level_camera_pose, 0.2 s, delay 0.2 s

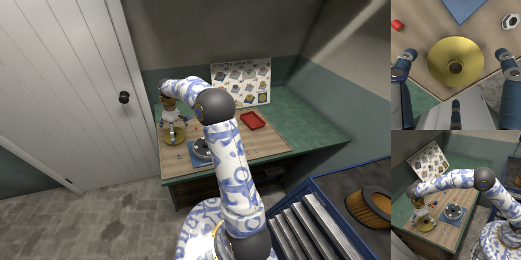R -116 574 542, 0 100 0, -83 0 -56, 142, tips 0 -80 147, 70 41 147, -69 40 147. Base. Head -8 47. Camera 644, 0 73 69, 100 0 0
R471643385500600500417500444142t500500500i500500500m500500500 B500500500 E500500

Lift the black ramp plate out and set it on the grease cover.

R482631379500600500405500470109t500516500i482489500m518489500
